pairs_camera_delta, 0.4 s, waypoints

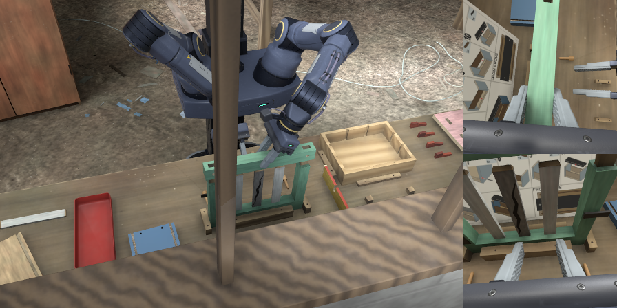R 16 33 1360, 21 97 -14, -97 18 -18, 44. L 85 13 1226, -49 69 53, -26 -70 67, 32. Base. Camera 1143, 1 -70 -72

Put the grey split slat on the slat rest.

R: position x=+12 y=+0 z=-11 | L: position x=+16 y=-40 z=-42 rotation rx=+0.1 ry=-0.3 rz=+0.1 grip=-32 | base forward=+0 left=+0 turn_left=+0.0
